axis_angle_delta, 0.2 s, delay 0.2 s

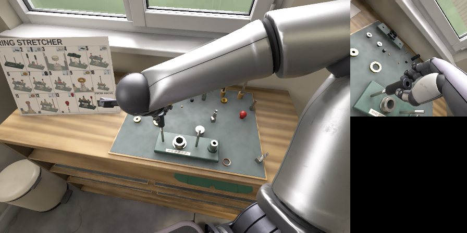R 417 -90 983, 2 0 -100, 76 -65 2, 15, tips 13 24 104, 20 51 105, 5 51 105, -9 36 47. Base. Head -20 51. Camera 122 -27 1348, 59 -21 -78, -34 -94 0

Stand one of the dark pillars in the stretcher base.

position: 0.0 0.0 -4.5; gripper: 0.0; thumb: 0.1 0.9 -0.2; index: -0.1 -0.5 -0.2; middle: 0.0 -0.5 -0.2; ring: 0.0 0.0 0.0
base: 0.0 0.0 0.0
